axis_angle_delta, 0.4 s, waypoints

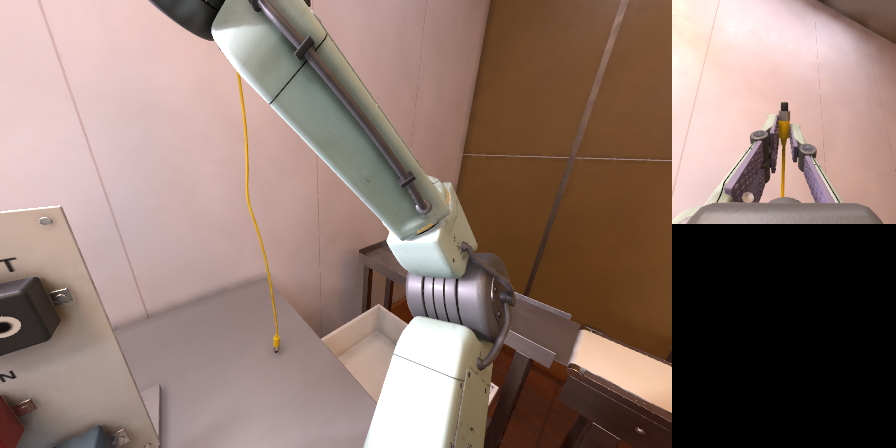R 629 -45 1595, 83 -8 55, -10 -99 2, 13. Base. Head -22 19. Camera 242 -36 1354, 87 -36 -33, -38 -92 0

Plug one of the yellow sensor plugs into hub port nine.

position: 0.3 0.3 2.6; rotation: 0.05 -0.99 0.12 3.9; gripper: 0.0
base: 0.0 0.0 0.0
